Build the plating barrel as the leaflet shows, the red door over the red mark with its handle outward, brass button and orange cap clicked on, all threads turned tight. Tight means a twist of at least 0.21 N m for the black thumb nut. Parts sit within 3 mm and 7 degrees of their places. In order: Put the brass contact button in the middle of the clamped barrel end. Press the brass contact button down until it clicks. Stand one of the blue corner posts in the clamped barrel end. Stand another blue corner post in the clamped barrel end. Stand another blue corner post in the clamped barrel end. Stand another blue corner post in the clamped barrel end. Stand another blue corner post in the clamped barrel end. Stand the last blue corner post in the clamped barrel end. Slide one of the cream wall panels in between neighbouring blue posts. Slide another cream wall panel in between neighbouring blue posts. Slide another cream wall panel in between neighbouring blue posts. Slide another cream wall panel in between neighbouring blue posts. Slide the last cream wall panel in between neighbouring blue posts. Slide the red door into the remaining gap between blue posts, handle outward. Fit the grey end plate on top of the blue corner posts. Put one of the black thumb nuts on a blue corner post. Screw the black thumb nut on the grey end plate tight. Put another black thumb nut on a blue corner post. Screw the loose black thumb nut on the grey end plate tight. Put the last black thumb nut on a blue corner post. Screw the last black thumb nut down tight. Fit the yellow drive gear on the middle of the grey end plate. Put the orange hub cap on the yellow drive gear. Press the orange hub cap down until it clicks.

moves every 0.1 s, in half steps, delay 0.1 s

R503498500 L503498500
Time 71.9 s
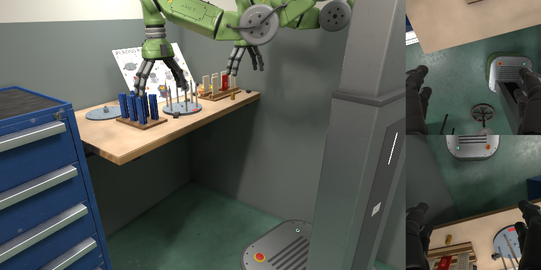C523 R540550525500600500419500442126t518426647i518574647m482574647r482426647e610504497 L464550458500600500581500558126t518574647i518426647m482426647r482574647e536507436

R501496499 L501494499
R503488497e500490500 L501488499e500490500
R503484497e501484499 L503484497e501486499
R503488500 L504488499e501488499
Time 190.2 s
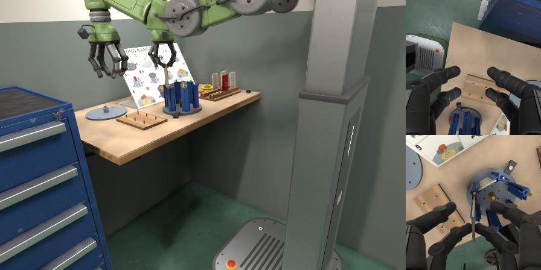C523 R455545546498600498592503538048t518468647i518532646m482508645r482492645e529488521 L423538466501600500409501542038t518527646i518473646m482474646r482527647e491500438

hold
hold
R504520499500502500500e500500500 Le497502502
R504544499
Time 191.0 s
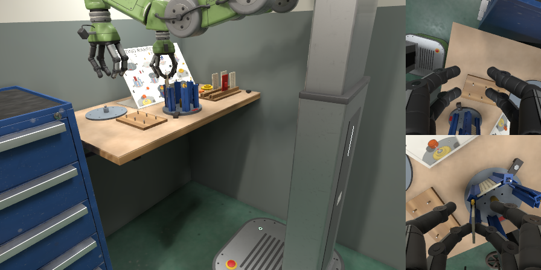C523 R455559547498600499593502537048t518468647i518532646m482508645r482492645e529492521 L423538466501600500409501542038t518527646i518473646m482474646r482527647e490500438

R503552500
R503534500
R503518500
hold
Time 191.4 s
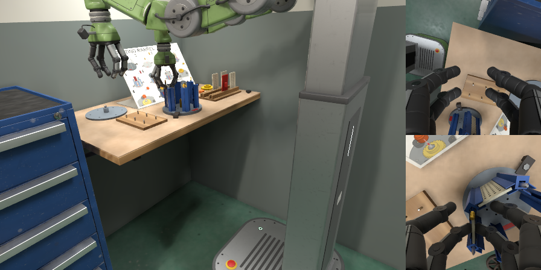C523 R455569547498600499593502537048t518468647i518532646m482508645r482492645e529496521 L423538466501600500409501542038t518527646i518473646m482474646r482527647e490500438

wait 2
Rm500498499r500502499
R503496500m500499500r500501500
R503490500t500499500i500501500m500501500r500499500
R503480500t500498500i500502500m500501500r500499500
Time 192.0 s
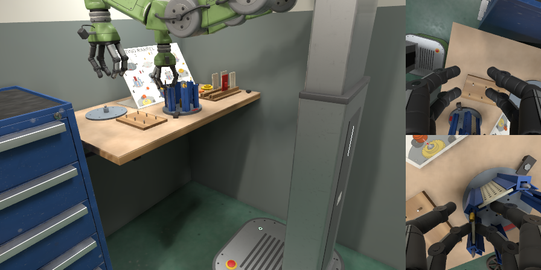C523 R455569547498600499593503537048t518468647i518532646m482508646r482491646e529496521 L423538466501600500409501542038t518527646i518473646m482474646r482527647e490500438

R505456503500502500500t500497500i500503500m500502500r500498500
R512436508500504500500t500496500i500504500m500503500r500497500
R526440523500512500500t500495500i500505500m500511500r500490500
R544460542499520498500t500498500i500503500m500516500r500484500
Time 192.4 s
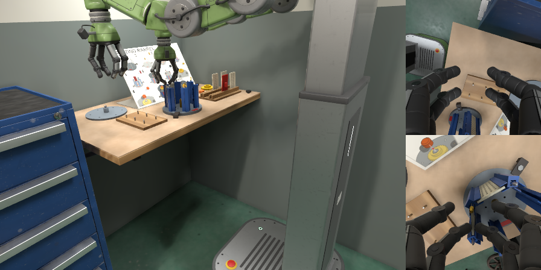C523 R456561548497600499593503536053t518465647i518535646m482510646r482489646e530494521 L423538466501600500409501542038t518527646i518473646m482474646r482527647e490500438

R564480567499532498500t500501500i500500501m500519501r500481501
R577492587499540498500t500503500i500497500
R587498597500544497500t500504500i500496500
R590500597500546497500t500504500i500496500m500504500
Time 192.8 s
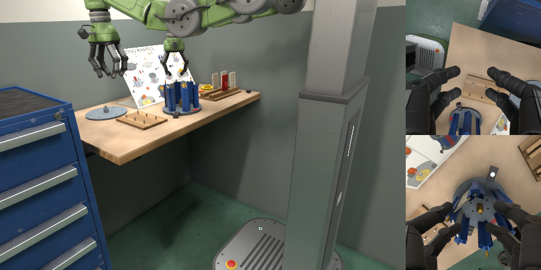C523 R467556560497600499599503515056t518464647i518536647m482528646r482472647e538495525 L423538466501600500409501542038t518527646i518473646m482474646r482527647e490500438

R590500597500546497500i500497500
R590502597500546497500
R590504597500546497500
R589506595500546497500
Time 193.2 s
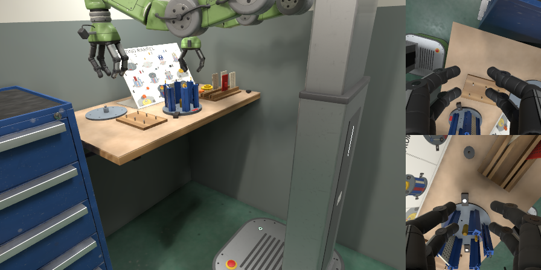C523 R485556581498600499598502482049t518468647i518533647m482532647r482469647e546497532 L423538466501600500409501542038t518527646i518473646m482474646r482527647e490500438

R587508597502546499500
R586508595502544499500
R581508589502540499500
R571506576502536499500
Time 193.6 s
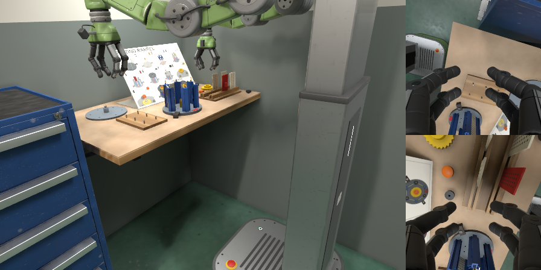C523 R503558601499600499587501451049t518468647i518532647m482532647r482469647e552497541 L423538466501600500409501542038t518527646i518473646m482474646r482527647e490500438

R552504556502528499500
R533502532502518499500
R516500513
hold
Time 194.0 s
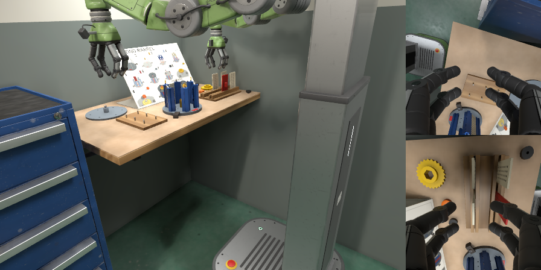C523 R515559614499600500575500434049t518468647i518532647m482532647r482469647e555497548 L424538467501600500409501542038t518527646i518473646m482474646r482527647e490500438

hold
hold
hold
hold
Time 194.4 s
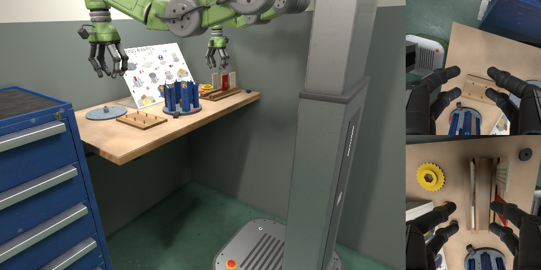C523 R515559614500600500575500434049t518468647i518532647m482532647r482469647e555497548 L423538466501600500409501542038t518527646i518473646m482474646r482527647e490500438

R500498497
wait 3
R500512497
R499526498
R499534498502502499500
R499534498
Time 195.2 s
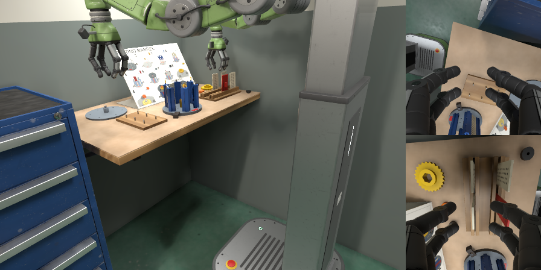C523 R515562614500600500575500434049t518468647i518532647m482532647r482469647e555498548 L424538466501600500409501542038t518527646i518473646m482474646r482527647e490500438

R500532497500500500500
R502526496
R502514496
hold
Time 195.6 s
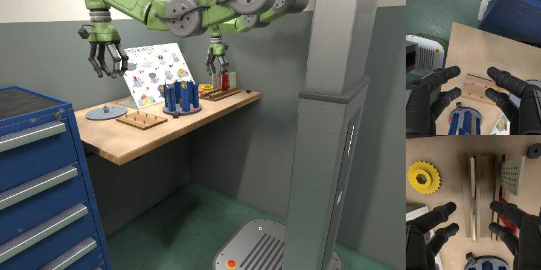C523 R514569614500600500575500434049t518468647i518532647m482532647r482469647e554500548 L423538467501600500409501542038t518527646i518473646m482474646r482527647e490500438

R502498499
hold
Rm500493500r500507500
Rm500495501r500506501
Rm500495501r500506501
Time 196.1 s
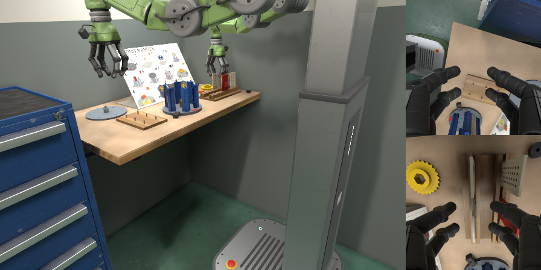C523 R514569614500600500575500434049t518468647i518532647m482530647r482471647e555500548 L423538466501600500409501542038t518527646i518473646m482474646r482527647e490500438

Rm500495501r500506500
Rm500494500r500507500
Rm500493500r500508499
Rm500493499r500507499
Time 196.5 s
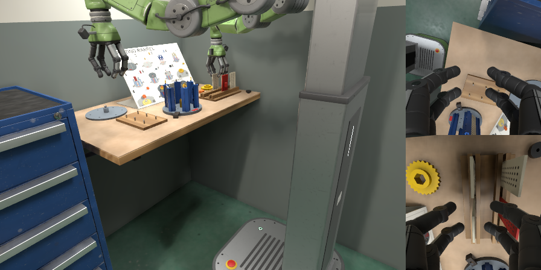C523 R514569614500600500575500434049t518468647i518532647m482523648r482479648e555500548 L423538466501600500409501542038t518527646i518473646m482474646r482527647e490500438

Rm500493499r500508499
Rm500492499r500507499
Rm500493499r500507499
Rm500493499r500508498
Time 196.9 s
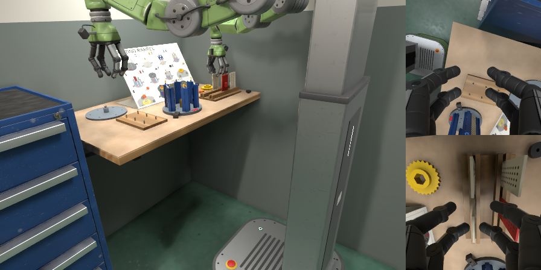C523 R514569614500600500575500434049t518468647i518532647m482515647r482487646e555500548 L423538466501600500409501542038t518527646i518473646m482474646r482527647e490500438

Rm500493498r500508498
Rm500493498
Rm500493498r500504499
R502492499m500493498r500507498
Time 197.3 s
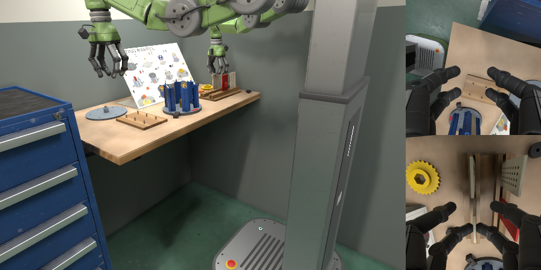C523 R514569614500600500575500434049t518468647i518532647m482510646r482493645e555500548 L423538466501600500409501542038t518527646i518473646m482474646r482527647e490500438

R502482499m500493498r500508497
R502464499m500492497r500509496
R499448496500502500500m500491497r500510496
R490426485500508500500m500490496
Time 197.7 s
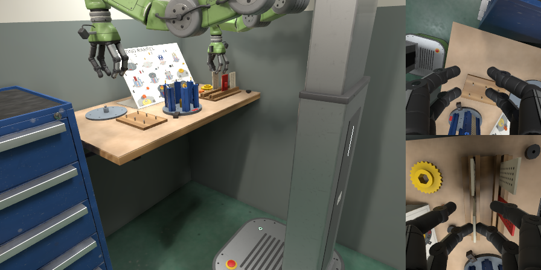C523 R514565614500600500575500434049t518468647i518532647m482509646r482493645e555499548 L423538467501600500409501542038t518527646i518473646m482474646r482527647e490500438

R481408469500514500500
R465400446500526500500
R450402427499538498500
R439416411499548498500
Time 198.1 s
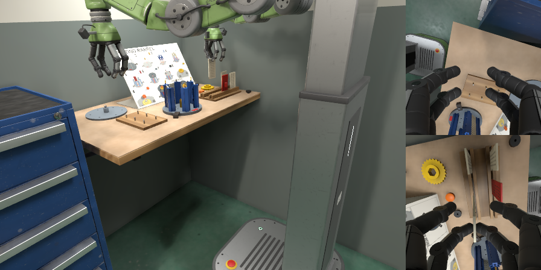C523 R509546606500600501565501424049t518468647i518532647m482509646r482494646e554495544 L424538467501600500409501542038t518527646i518473646m482474646r482527647e490500438

R430434402498554501500
R429464398497556500500
R429484398497556500500
R429496398497556500500
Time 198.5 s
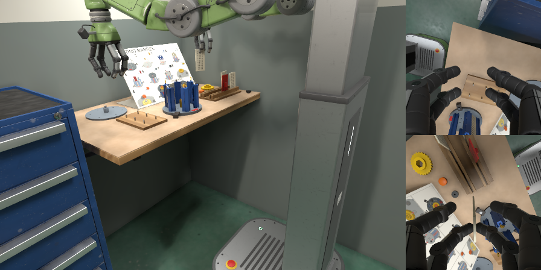C523 R495535587500600501532501405048t518468647i518532647m482509646r482494646e549492536 L423538466501600500409501542038t518527646i518473646m482474646r482527647e490500438

R432500401498554501500
R439500411500548500500
R450500425500540500500
R465502449498528501500
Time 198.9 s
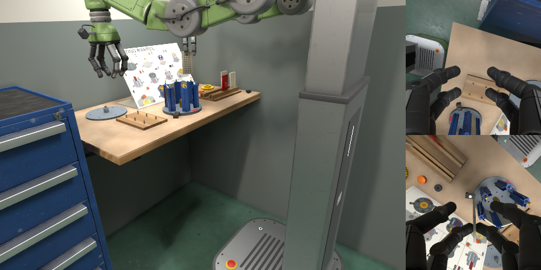C523 R481535568501600501496501400048t518468647i518532647m482509646r482494646e544495528 L423538466501600500409501542038t518527646i518473646m482474646r482527647e490500438

R481510469498518501500
R493518488
R502522496
R504516499
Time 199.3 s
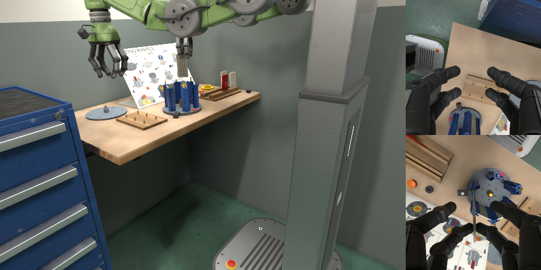C523 R477538562501600501485501401048t518468647i518532647m482509646r482494646e541498525 L423538466501600500409501542038t518527646i518473646m482474646r482527647e490500438

hold
hold
hold
R501504502498500501500
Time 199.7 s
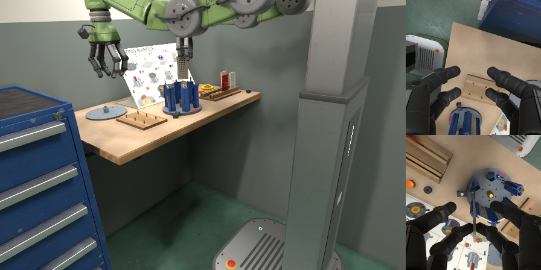C523 R477539562501600500485501401048t518468647i518532647m482509646r482494646e541499525 L423538466501600500409501542038t518527646i518473646m482474646r482527647e490500438

R502510503497498500500
R502514503
R504516502
R503516500
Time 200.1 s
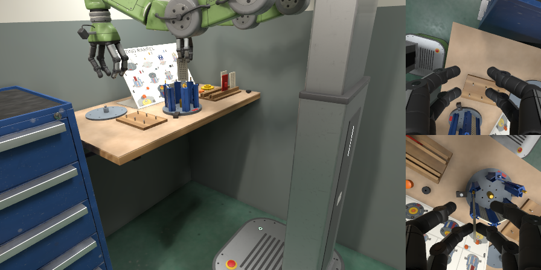C523 R477542562501600499486499401048t518468647i518532647m482509646r482494646e541500526 L423538466501600500409501542038t518527646i518473646m482474646r482527647e490500438

R503514500
R503508498
hold
hold
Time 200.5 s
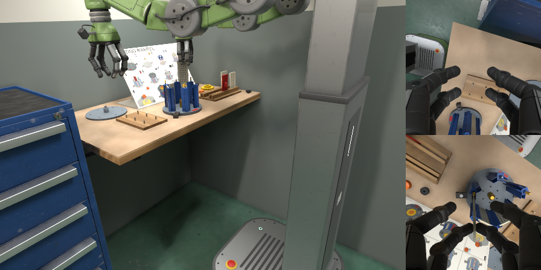C523 R477545562501600499486499401048t518468647i518532647m482509646r482494646e541502526 L423538466501600500409501542038t518527646i518473646m482474646r482527647e490500438

hold
R503520500500502500500
R502542499
R502562499
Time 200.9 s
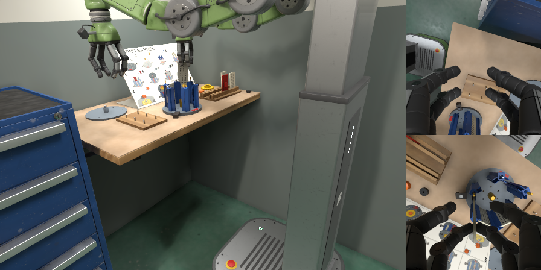C523 R477548562501600499485499401048t518468647i518532647m482509646r482494646e542503526 L423538466501600500409501542038t518527646i518473646m482474646r482527647e490500438

R502570499
R503574500
R502568499
R503554498
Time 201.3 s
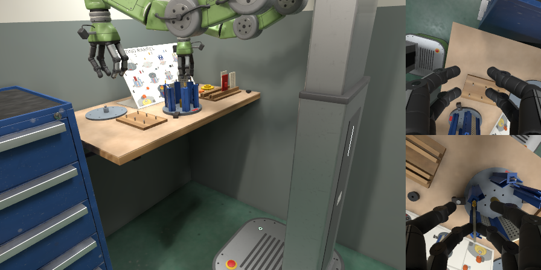C523 R477562562502600499485499401048t518468647i518532647m482509646r482494646e543509525 L423538466501600500409501542038t518527646i518473646m482474646r482527647e490500438

R503536498
R503516500
hold
hold
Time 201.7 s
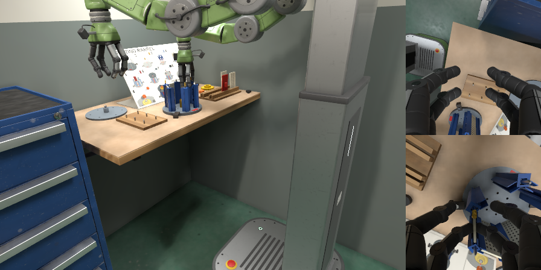C523 R477569562501600499485499401048t518468647i518532647m482509646r482494646e543512525 L423538466501600500409501542038t518527646i518473646m482474646r482527647e490500438

hold
Rm500497499r500501499
Rm500499500r500501500
R502492499t500499500i500501500m500501500r500499500
R502480499500502500500t500498500i500502500m500502500r500499500
R504458502500504500500t500497500i500503500m500502500r500498500
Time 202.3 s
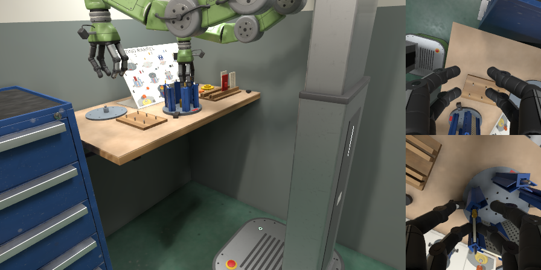C523 R477568562501600499485499401049t518468647i518533647m482511647r482492646e543512524 L423538466501600500409501542038t518527646i518473646m482474646r482527647e490500438

R509440508500508500500t500496500i500504500m500503500r500497500
R523444525500526500500t500495500i500506500m500510500r500489500
R538462544500548500500t500497500i500503500m500516500r500484500
R555480569500572500500t500501500i500501500m500518500r500480500
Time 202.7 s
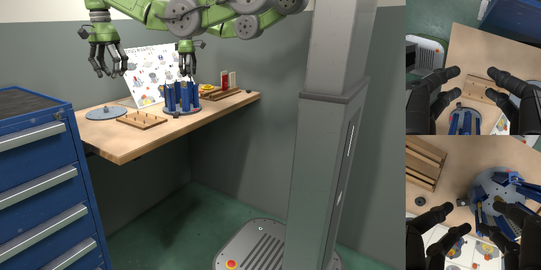C523 R480558566501600499472499404058t518463647i518537647m482516647r482486646e544509526 L423538466501600500409501542038t518527646i518473646m482474646r482527647e490500438

R568492589500590500500t500503500i500497500
R574500600502602499500t500504500i500496500r500490500
R577502603502604499500t500504500i500495500
R578502601502606499500i500496500
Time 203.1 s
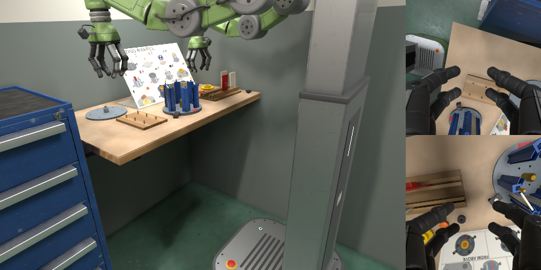C523 R493556584500600499419500441054t518466647i518535647m482531647r482469646e548510532 L423538466501600500409501542038t518527646i518473646m482474646r482527647e490500438

R578502601502606499500
R577506600502606499500
R576508598502604499500
R571510589502598499500
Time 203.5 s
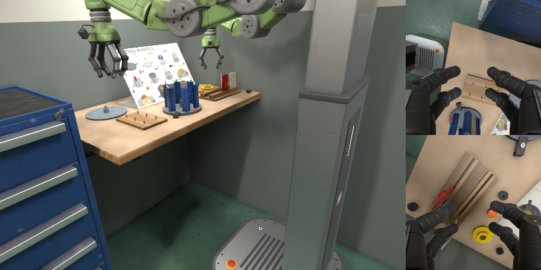C523 R509558605500600499401500513049t518468647i518532647m482532647r482468646e552510543 L423538466501600500409501542038t518527646i518473646m482474646r482527647e490500438

R562508578503586500500
R545504556503562500500
R529500533501538502500
R514498514501518502500
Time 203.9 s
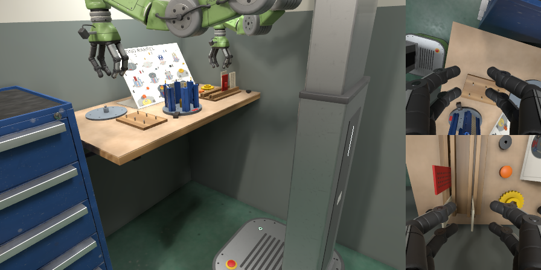C523 R520559621500600499422500562049t518468647i518532647m482532647r482468646e556507552 L424538467501600500409501542038t518527646i518473646m482474646r482527647e490500438

hold
R500498497502500499500
hold
R500502497
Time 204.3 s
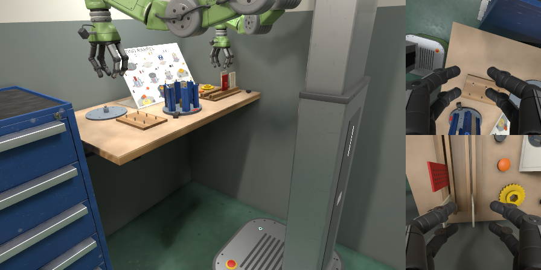C523 R521559622500600500425500566049t518468647i518532647m482532647r482468646e556506553 L424538466501600500409501542038t518527646i518473646m482474646r482527647e490500438

R500520497
R499538496502500499500
R499546496
R502540496
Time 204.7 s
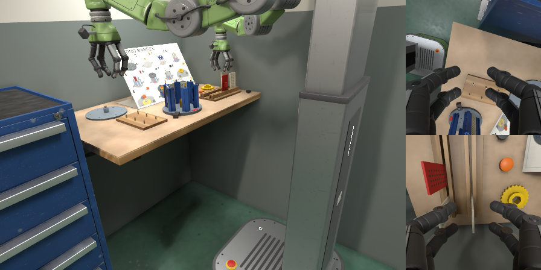C523 R521565621501600500425500566049t518468647i518532647m482532647r482468646e556507553 L424538467501600500409501542038t518527646i518473646m482474646r482527647e490500438

R502524496
hold
hold
hold
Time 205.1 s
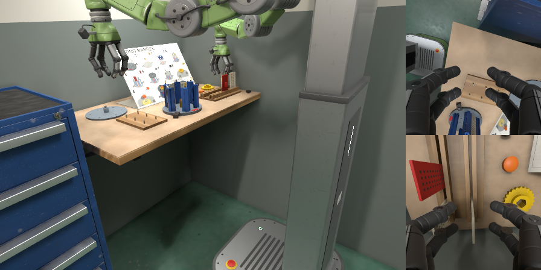C523 R521569621500600500425500566049t518468647i518532647m482532647r482468646e556509552 L424538467501600500409501542038t518527646i518473646m482474646r482527647e490500438

Rm500495502r500504502
Rm500495501
Rm500494501r500505501
Rm500492500r500507500
Rm500492499r500508499
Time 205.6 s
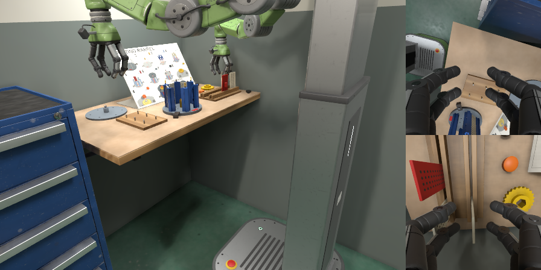C523 R521569621500600500425500566049t518468647i518532647m482528648r482471648e556509552 L423538467501600500409501542038t518527646i518473646m482474646r482527647e490500438

Rm500492499r500508500
Rm500492499r500507499
Rm500493499r500507499
Rm500493499r500508499
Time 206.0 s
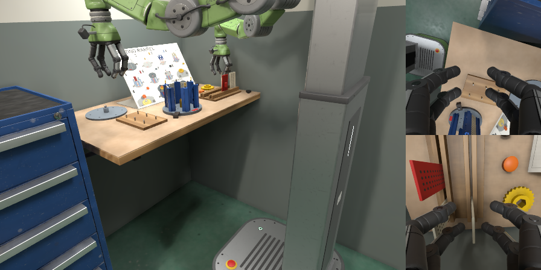C523 R521569621500600500425500566049t518468647i518532647m482519647r482480647e556509552 L424538467501600500409501542038t518527646i518473646m482474646r482527647e490500438

Rm500493499r500507499
Rm500493499r500507499
Rm500493498r500507498
R502496499m500494498r500507498
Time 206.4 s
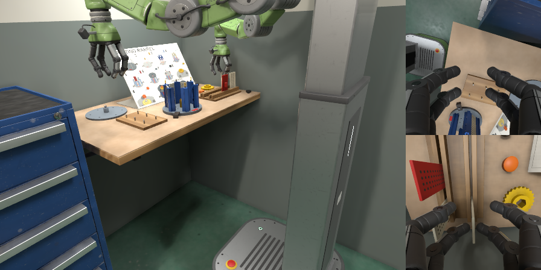C523 R521569621500600500425500566049t518468647i518532647m482511646r482488646e556509552 L423538467501600500409501542038t518527646i518473646m482474646r482527647e490500438

R502492499r500506499
R502482499m500493498r500507498
R500466497m500492497r500507498
R499446496500498500500r500509497
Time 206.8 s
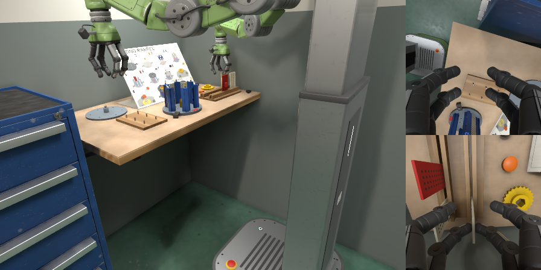C523 R521568621500600500425500566049t518468647i518532647m482508645r482491646e556508552 L423538467501600500409501542038t518527646i518473646m482474646r482527647e490500438

R493424485500490500500m500491496r500510496
R485408468500480500500m500490496
R472400443500464500500
R459402420499448498500
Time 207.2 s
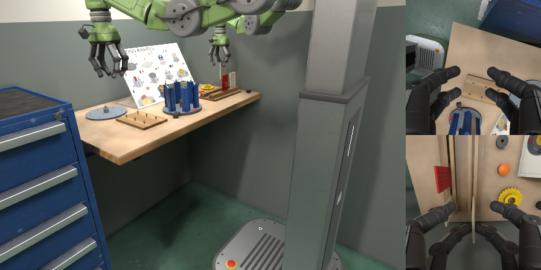C523 R519554619500600501421500561049t518468647i518532647m482508646r482492646e556507551 L424538467501600500409501542038t518527646i518473646m482474646r482527647e490500438

R448416403499434498500
R442432392499428498500
R443460387499424498500
R443482387497424500500
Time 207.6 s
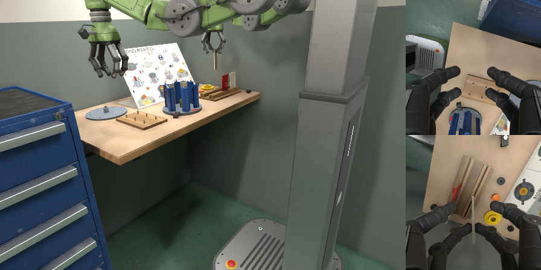C523 R510537600500600502403500523048t518468647i518532647m482507646r482492646e553502542 L423538466501600500409501542038t518527646i518473646m482474646r482527647e490500438

R444496388496424498500
R443500390499424498500
R443500390499426498500
R444500391497426500500
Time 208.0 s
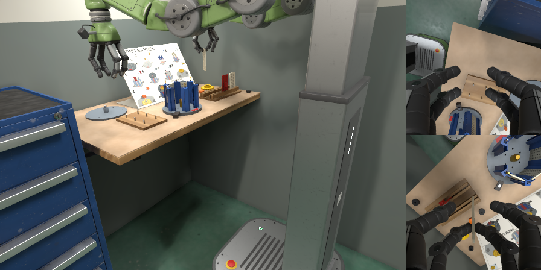C523 R498534578500600502405501469048t518468647i518532647m482507646r482492646e552500529 L423538466501600500409501542038t518527646i518473646m482474646r482527647e490500438

R446500390497426500500
R446500390498426501500
R446500390498426501500
R447500394500428500500
